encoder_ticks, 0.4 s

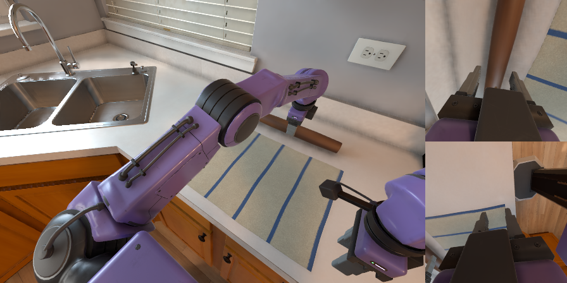R joints 147 35 57 128 106 83 -43, 344 -95 104, 0 0 -100, -100 -1 0, 40. L joints 119 -13 0 45 19 -64 -61, 726 127 58, 34 0 -94, -94 -1 -34, 66. Torso joints 705. Base. Camera 115 49 509, 56 43 -71, 61 -79 0
3723,2446,2693,3503,3254,2996,1561,40,3407,1905,2051,2561,2267,1322,1355,66,705,0,0,2048

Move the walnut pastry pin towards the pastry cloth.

3722,2446,2693,3503,3254,2996,1561,40,3340,1906,2042,2498,2257,1328,1357,66,705,0,0,2048
